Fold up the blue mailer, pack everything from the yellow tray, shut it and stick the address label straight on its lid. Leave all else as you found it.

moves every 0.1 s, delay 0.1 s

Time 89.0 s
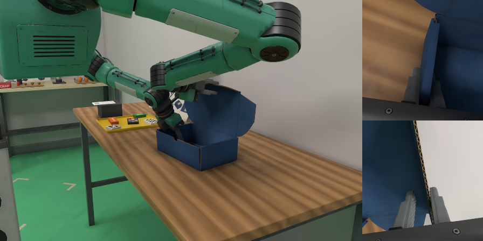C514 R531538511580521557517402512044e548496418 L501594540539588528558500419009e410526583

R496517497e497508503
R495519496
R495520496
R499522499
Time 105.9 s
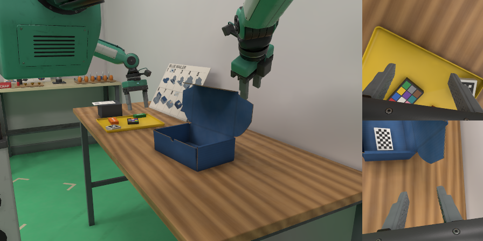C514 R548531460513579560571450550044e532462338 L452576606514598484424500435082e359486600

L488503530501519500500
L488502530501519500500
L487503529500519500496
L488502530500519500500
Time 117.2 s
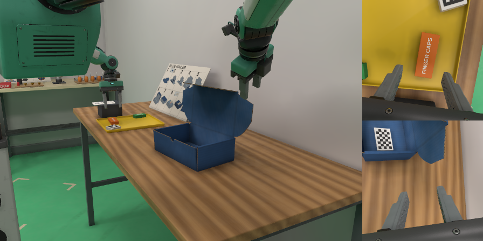C514 R548531460513579560571450550044e532462339 L418585627508598481407500462060e347482596

L502529489
L501515494
hold
hold
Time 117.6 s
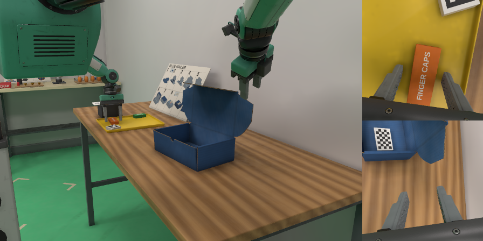C514 R548532460513579560571450550044e532462339 L419596624508598481407500462060e349486597

L500498499500500500467
L500499499
hold
hold
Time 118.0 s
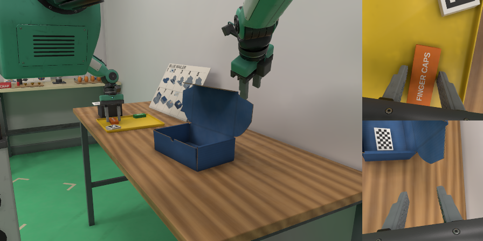C514 R548531460513579560571450550044e532462339 L419596624508598481407500462035e349486597

L499497499
L500488499
L500478499500500500490
L499474499
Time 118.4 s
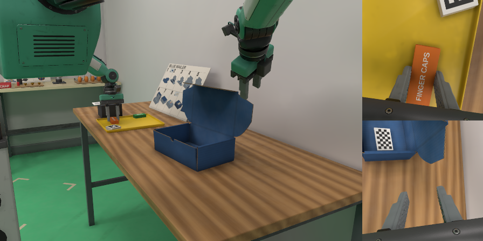C514 R548532460513579560571450550044e532462339 L419594624508598481407500462034e348485597

L499475499
L500484499
hold
hold
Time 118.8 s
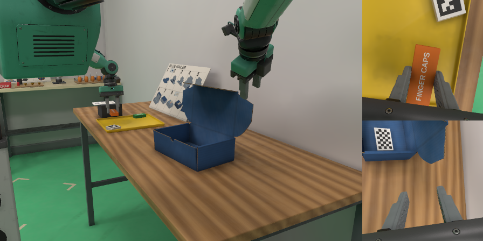C514 R548531460513579560571450550044e532462339 L419585623508598481407500462034e345481596

hold
L499499499
hold
hold
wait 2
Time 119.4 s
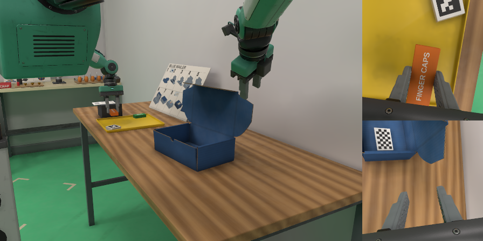C514 R548531460513579560571450550044e532462339 L419585624508598481407500462034e345481596

L510496487500493500500
L520492476500485500500
L525491471501482500500e503496502
L525491471501482500500
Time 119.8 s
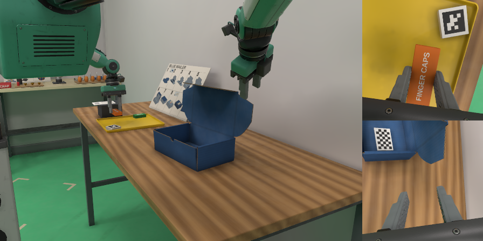C514 R548531460513579560571450550044e532462339 L426583616511598483416500446034e345480596

L525490471500482499500
L524491471500481499500
L523492472500482500500
L524492471500482500500
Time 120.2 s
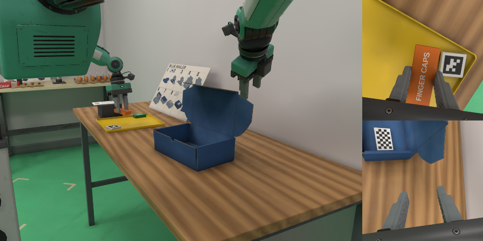C514 R548531460513579560571450550044e532462339 L437579603516598487433501425034e347480597

L524491471500482500500
L524491472500482500500
L524492472500482500500
L524492471500481499500
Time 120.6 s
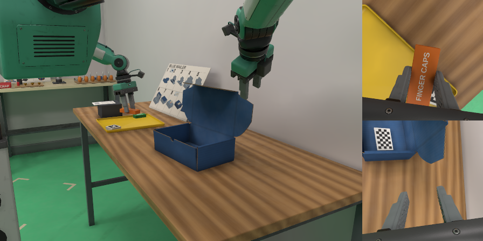C514 R548531460513579560571450550044e532462339 L446576593518598491453500412034e350482598

L524491471500481499500
L524492471500482500500
L526493469500482500500e527511506
L527493467500482500500
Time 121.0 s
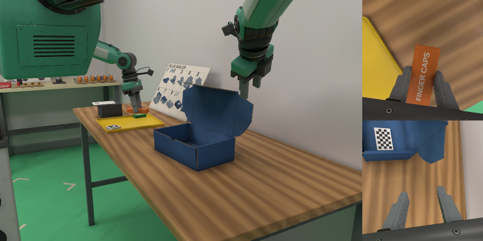C514 R548531460513579560571450550044e532462339 L457573580520598496479501402034e358487599

L528494465500482500500
L530495461500482500500
L530497459500483500500
L531498459500483499500
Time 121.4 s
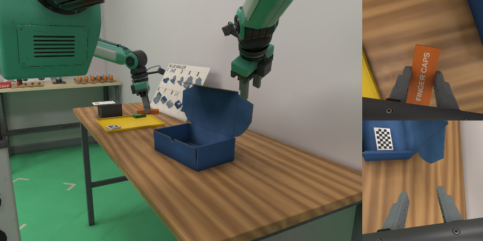C514 R548532460513579560571450550044e532462339 L470571564520598501505500400034e373494601

L531498458500483499500e552522493
L531498458500484500500
L531498458500484500500
L531498458500483499500
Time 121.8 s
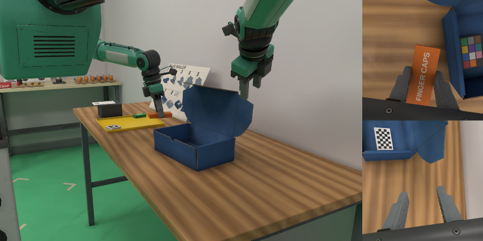C514 R548532460513579560571450550044e532462338 L483570546519598506530500405034e395504598

L530498458500484499500
L529500459500484500500e552518474
L526511465500486500500e544518473
L520524475501489499500e530520475
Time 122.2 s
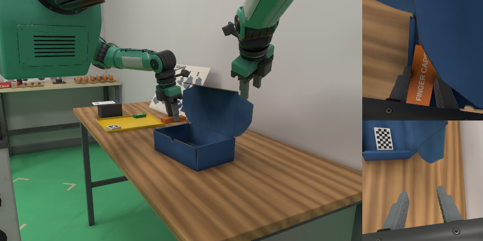C514 R548531460513579560571450550044e532462338 L497571528517598511552500415034e417514589

L510538489500494499500e510521482
L501545500e497518489
L497539504
L497527503
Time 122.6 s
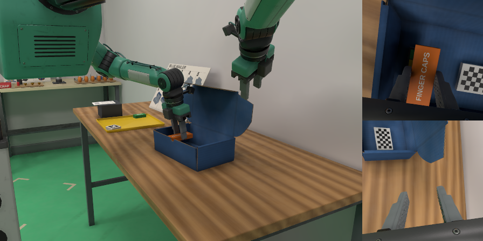C514 R548531460513579560571450550044e532462338 L501589524516598512559500419034e423523580

L499513501
L499504500
hold
hold
